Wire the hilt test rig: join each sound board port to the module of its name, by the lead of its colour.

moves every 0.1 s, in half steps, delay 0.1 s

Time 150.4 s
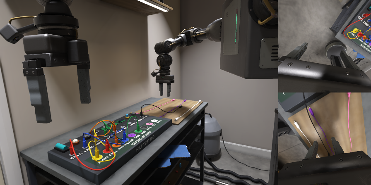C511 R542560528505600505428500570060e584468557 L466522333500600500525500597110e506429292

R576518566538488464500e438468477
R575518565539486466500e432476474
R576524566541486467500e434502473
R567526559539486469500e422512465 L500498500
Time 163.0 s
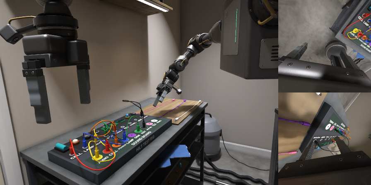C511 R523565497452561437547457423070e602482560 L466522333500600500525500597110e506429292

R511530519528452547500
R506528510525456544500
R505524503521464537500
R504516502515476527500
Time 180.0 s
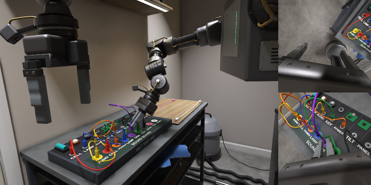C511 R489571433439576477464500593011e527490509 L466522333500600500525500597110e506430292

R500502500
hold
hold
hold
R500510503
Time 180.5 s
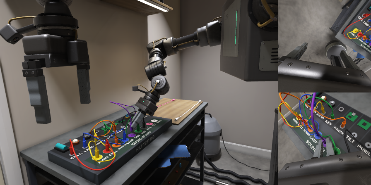C511 R489572433439576477464500593011e527490509 L466522333500600500525500597110e506430292

R500518503
R500520503
R501514502
R501514502e503508500
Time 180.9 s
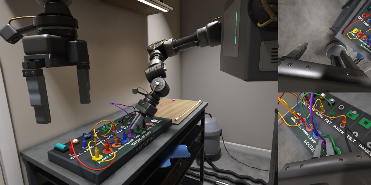C511 R489575433439576477464500593011e528493510 L466522333500600500525500597110e506430292

R502516499e502510499
R500520500e502510499
R501524502e502512499
R501530502
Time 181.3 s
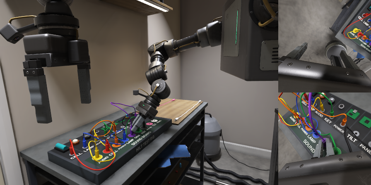C511 R489576433437574476464500593011e528494510 L466522333500600500525500597110e506430292

R504536502
R504542502
R504548502502498493500
R504546502
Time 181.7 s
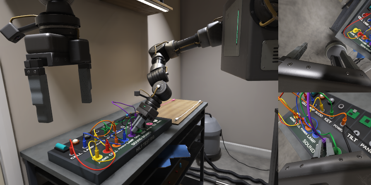C511 R489577433436573476465500594011e529496511 L467522333500600500525500597110e506430292

hold
hold
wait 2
R501522502
R500504500
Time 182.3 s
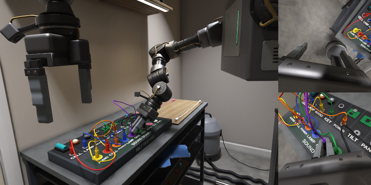C511 R489577433436573476465500594011e529497511 L467522333500600500525500597110e506430292

R500496500e488478492
R500492500
R500490500
hold
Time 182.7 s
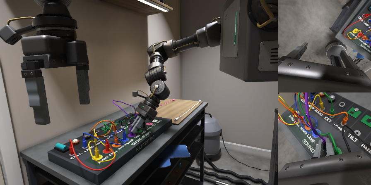C511 R489577433439576476464500593011e528494509 L466523333500600500525500597110e507430292

hold
hold
hold
hold
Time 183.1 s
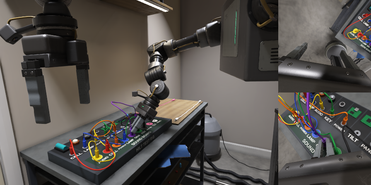C511 R489577433440576476464500593011e528494509 L466522333500600500525500597110e506430292

hold
hold
R501490502500500503511
hold
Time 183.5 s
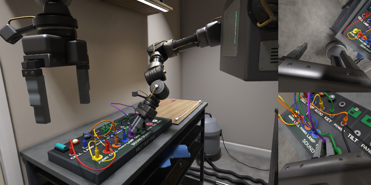C511 R488577433439576476464500593017e528493509 L466522333500600500525500597110e506430292

hold
hold
hold
R507496502
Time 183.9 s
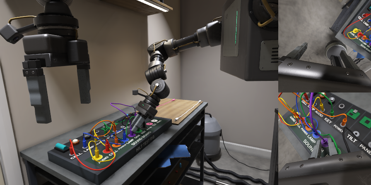C511 R488576433439575476464500593022e528493510 L466522333500600500525500597110e506430292

R515484505
R526468512
R535458520
R540448528505490503500
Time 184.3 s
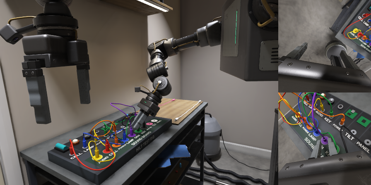C511 R493571435439575476464500593022e529490513 L466522333500600500525500597110e506430292

R543442537515478508500
R542440546527462513500e523444548
R539444554535450520500e541450565
R532448565538442523500
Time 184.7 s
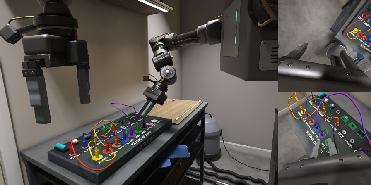C511 R501559444438574474444482581022e534480523 L466522333500600500525500597110e506430292

R525452571539442524500
R517458578541442526500
R510464579541442526500
R503474582541442526500
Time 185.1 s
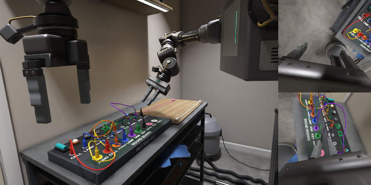C511 R505550459438572469424453544022e554478543 L466522333500600500525500597110e506430292

R494478585539444527500
R488486587540444528500
R482490587542444530500e592492542
R478496585542444530500
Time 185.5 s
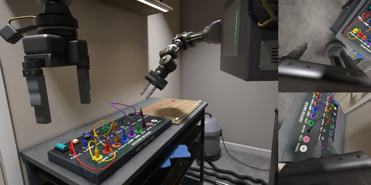C511 R503547476437569464426432498022e576478554 L466522333500600500525500597110e506430292

R477500583540444531500
R474504580540446531500
R474508580542446533540
R474510580540446534540
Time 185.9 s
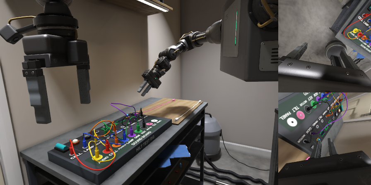C511 R498548493437566459451426454022e587477558 L466522333500600500525500597110e507430292

R476512579540446534540
R476518576541446536540e510498502
R478524575541448536526
R479530571540450537500
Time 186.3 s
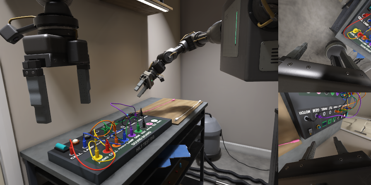C511 R494551508438563454492436423070e590477559 L466522333500600500525500597110e507430292

R481538567540450537500
R483548560538450538500
R485558553540450540500
R490562540540450540500
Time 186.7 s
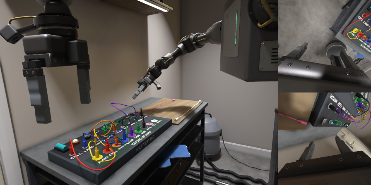C511 R490560521439560449535462414070e586481558 L466522333500600500525500597110e507430292

R495562525540452540500
R500556513534458536500
R501546504527466532500
R501528502518478521500
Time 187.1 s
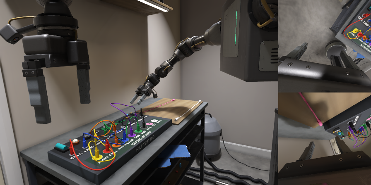C511 R490571524440558445565494424070e581488555 L466522333500600500525500597110e507430292

hold
hold
hold
hold
R502542496500504500460e487522491
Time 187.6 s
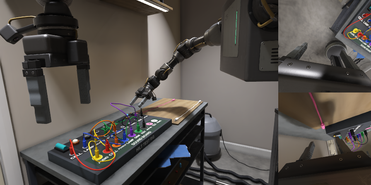C511 R490573524440557444568500427070e580488555 L466522333500600500525500597110e506430292

R503580492500508500460
R505580490502506499460
R500542497500502500472
R500516500
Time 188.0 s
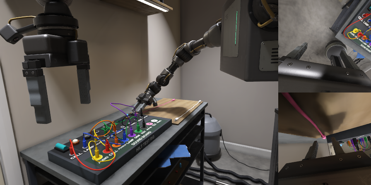C511 R490585523438558447565500424031e577496552 L466523333500600500525500597110e507430292

R503508500
hold
R500502500
R500500500500500500475
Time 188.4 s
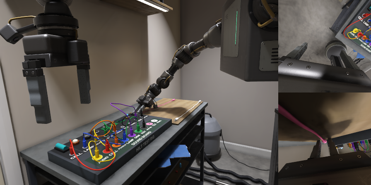C511 R490586523438557446566500425025e576497551 L466522333500600500525500597110e506430292

hold
hold
hold
hold
hold
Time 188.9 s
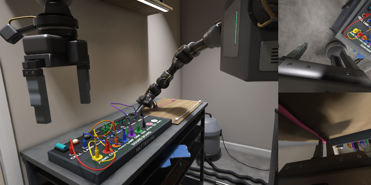C511 R490586523438557446566500425011e576497551 L466522333500600500525500597110e506430292

R500486500
R499472498499502498500
R497450497491512489500
R496436495482522479500
R493424492471532467500
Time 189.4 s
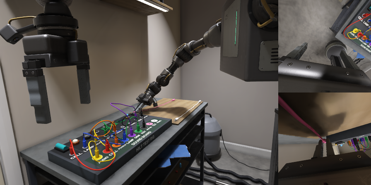C511 R490580523438558447561494421011e579491554 L466522333500600500525500597110e506430292

R491420487465540459500
R490422479462544456500
R489424469459548456500
R487430461461548457500
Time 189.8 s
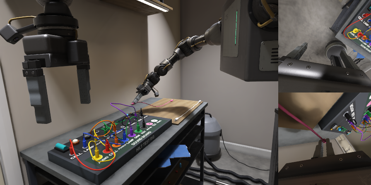C511 R488564520440562450531461414011e583483557 L466522333500600500525500597110e506430292

R487436451461548457500e490468501
R484446442462550456500
R483456435462550456500
R482466431462552459500
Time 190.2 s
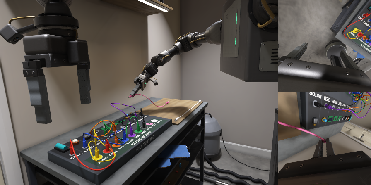C511 R485552509442567453487435425011e580477556 L466522333500600500525500597110e507430292

R483474425463552460500
R483484422463554460500
R483488419463554460500
R485496418463554460500e438496471
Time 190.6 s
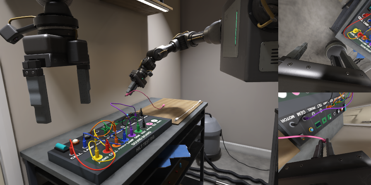C511 R482548495444571456445429455011e571477553 L466522333500600500525500597110e507430292

R483502417466556461500
R483508417466558461500
R486516417466558464500
R487526421466558464500
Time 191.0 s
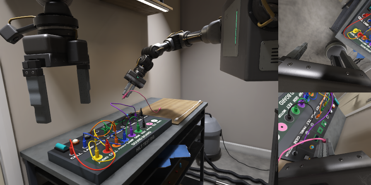C511 R479548478447575460419442499011e558478545 L466523333500600500525500597110e506430292

R488538425466558464500
R491554434467560465500
R494566444467560465500e455546454
R497570460468560467500
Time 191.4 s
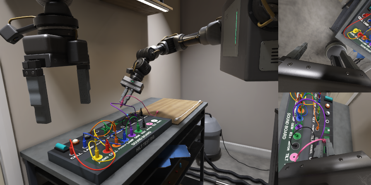C511 R476557464450578463416468543011e547486536 L466522333500600500525500597110e506430292

R502566475470560468500
R502554487475552474500
R503540495479540479500
R502524499490524488500
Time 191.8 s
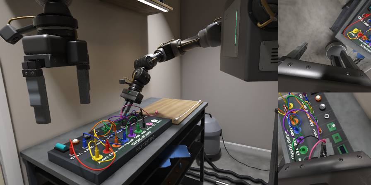C511 R476569459453581466435495576011e544495531 L466522333500600500525500597110e506430292

R502512499
hold
hold
hold
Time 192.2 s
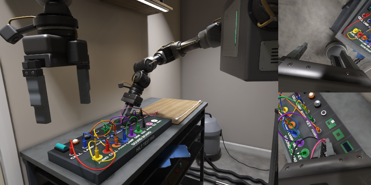C511 R476572458454582467441500581011e544496530 L466522333500600500525500597110e506430292

hold
R500500500
R500506500
R501516502
R503520503
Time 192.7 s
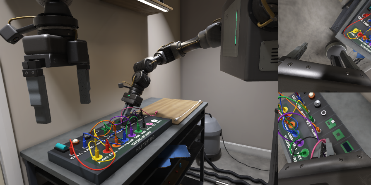C511 R476572458454582466441500581011e544497530 L466522333500600500525500597110e506430292

R503518503
R500514500
R500514500
R500518500499500498500
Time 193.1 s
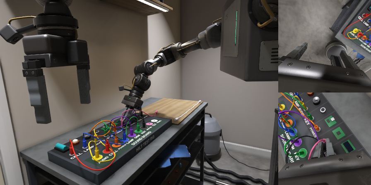C511 R477576459453582466441500581011e545499530 L466522333500600500525500597110e506430292

R500522500499500498500
R501528502e498508494
R501534502
R503540503
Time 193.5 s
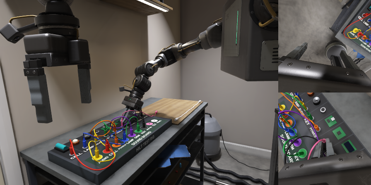C511 R477576459452581465441500581011e545499530 L467522333500600500525500597110e506430292

R503548503
R503550503
hold
hold
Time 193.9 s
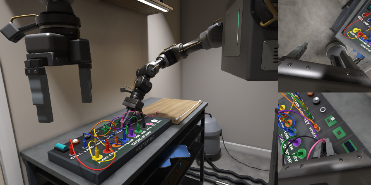C511 R477578459451579464441500581011e546501531 L467522333500600500525500597110e506430292

hold
R501522502
R500504500
R499496498
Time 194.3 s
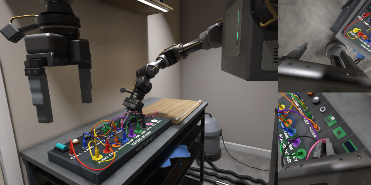C511 R477578459452580465441500581011e545500530 L467522333500600500525500597110e507430292

R499490498
R500490500
L503498500
hold
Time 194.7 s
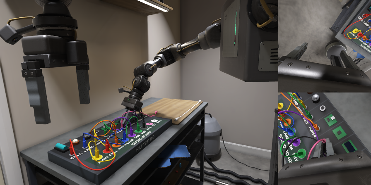C511 R476578459454582466441501581011e544499529 L466522333500600500525500597110e507430292

R500490500 L502500499
hold
R500490500500500503511
hold
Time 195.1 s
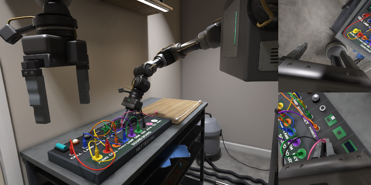C511 R476578459455582466441501581011e544499529 L466522333500600500525500597110e507430292

hold
hold
R505498503
R511488506
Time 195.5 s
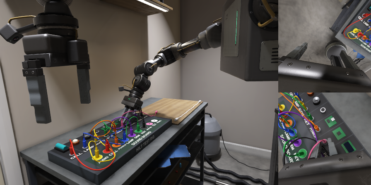C511 R477576459454582466441500581022e545498530 L466522333500600500525500597110e506430292

R520472514
R528458520
R533446529e526460536
R540444534e531456539
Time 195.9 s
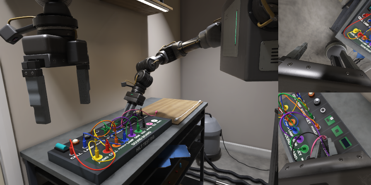C511 R481568463453582466441500581022e548493536 L466522333500600500525500597110e506430292

R544444541e539456543
R546446544
R546450550
R546456553
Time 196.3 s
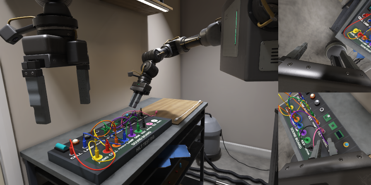C511 R490557471453582466441500581022e558485545 L466522333500600500525500597110e506430292

R548462559505498493500
R548466562511492485500
R548476564519486476500
R546484569527482466500
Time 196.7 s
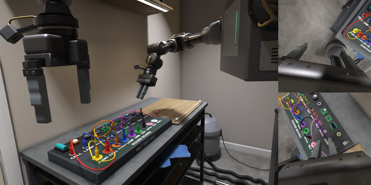C511 R500550484462587470437500578022e566477550 L466522333500600500525500597110e506430292

R544490573533480461500e467438483 Le500500500
R544496573537480460500e455438473
R543504574538480462540e451438468
R543508574540478463540e445434458
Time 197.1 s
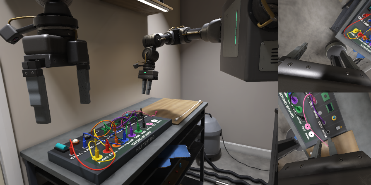C511 R509550498489599488427500569022e560466547 L466523333500600500525500597110e507430292

R540512574541478465540e440432449
R539520572542478466540e435444440
R536526569545478469528e431466435
R534534566546478471500e427484431
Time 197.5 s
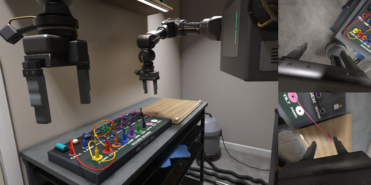C511 R517553512511598516418500557070e548455536 L466522333500600500525500597110e506430292

R531544560547480472500e419504419
R526554551546480474500
R520562538547478475500
R514564525547478478500e416576388
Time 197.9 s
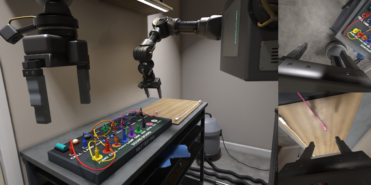C511 R523563523524585547411500545070e533461521 L466522333500600500525500597110e506430292

R506556513544480480500e425572383
R502544506538482486500e444572395
R502528499526488491500
R502514499
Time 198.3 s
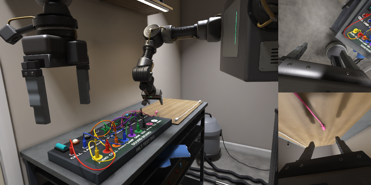C511 R524572525525567570406500534070e521474501 L466523333500600500525500597110e507430292

hold
hold
hold
R502544511500486500460 Le494494500
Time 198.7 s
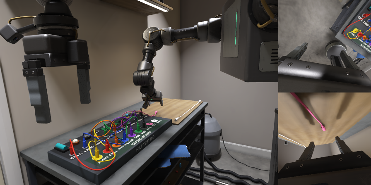C511 R524573525525566571406500533070e521475500 L466522333500600500525500597110e507430292

R503582521500474500460e515578514
R504578520500478500460e516572515
R502544511500490500472
R498516504
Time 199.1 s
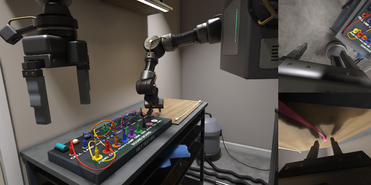C511 R524585528517566574402501522025e523487502 L466522333500600500525500597110e506430292

R500508497
hold
R500502500
R501502502498500501475
